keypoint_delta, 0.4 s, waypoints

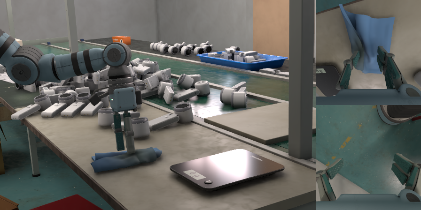R -345 315 507, 0 100 0, 29 0 96, 120. L -99 371 1156, 5 99 -13, -31 13 94, 48. Camera 1163, -1 23 97, 100 6 0

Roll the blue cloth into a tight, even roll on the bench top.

L494520519504498488491500510
